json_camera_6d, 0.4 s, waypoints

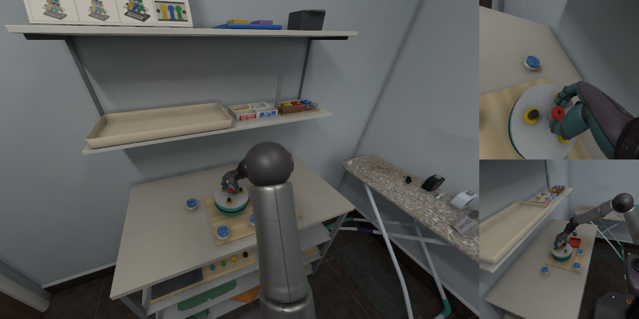R -45 156 875, 1 83 56, -79 -34 51, 37, tips 15 21 124, 24 73 125, 6 73 125, -10 40 66, -22 39 60. Base. Camera 741, 0 -82 -57
{"arm": {"position": [-0.045, 0.156, 0.875], "rotation": [-0.615, 0.450, -0.648, -0.789, -0.338, 0.513], "gripper": 0.037, "thumb": [0.015, 0.021, 0.124], "index": [0.024, 0.073, 0.125], "middle": [0.006, 0.073, 0.125], "ring": [-0.010, 0.040, 0.066], "little": [-0.022, 0.039, 0.060]}, "base": [0.000, 0.000, 0.000]}

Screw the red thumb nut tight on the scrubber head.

{"arm": {"position": [-0.043, 0.153, 0.876], "rotation": [0.472, 0.499, -0.726, -0.881, 0.268, -0.389], "gripper": 0.038, "thumb": [0.015, 0.021, 0.124], "index": [0.024, 0.073, 0.125], "middle": [0.006, 0.073, 0.125], "ring": [-0.010, 0.040, 0.066], "little": [-0.021, 0.039, 0.060]}, "base": [0.000, 0.000, 0.000]}
